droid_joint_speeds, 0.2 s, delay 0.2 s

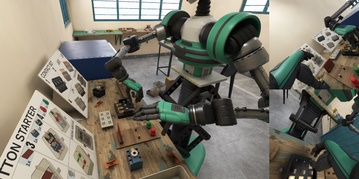R joints 73 16 -82 78 104 -90 -102, 392 34 73, 5 6 -100, -95 32 -3, 15, tips 15 32 124, 24 62 125, 6 62 125, -10 41 65, -21 40 58. L joints -23 38 30 124 91 -49 -46, 424 304 157, 45 -31 -84, -68 49 -54, 96, tips 15 12 123, 21 -106 124, 4 -106 125, -13 -107 122, -28 -104 102. Torso joints 282. Base. Camera 607 627 504, -30 -81 -50, -94 33 2

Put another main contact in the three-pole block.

[-0.43, 1.12, 0.22, 1.05, -0.39, 1.16, 0.76, 0.85, 0.000, 0.000, 0.000, 0.000, 0.000, 0.000, 0.000, 0.000, 0.000, 0.000, 0.000, 0.000, 0.000, 0.000, 0.000, 0.00, 0.00, -0.02, -0.01, -0.01, 0.01, -0.01, 0.00, 0.000, 0.000, 0.000, 0.000, 0.000, 0.000, 0.000, 0.000, 0.000, 0.000, 0.000, 0.000, 0.000, 0.000, 0.000, 0.006, 0.000, 0.000, 0.00]
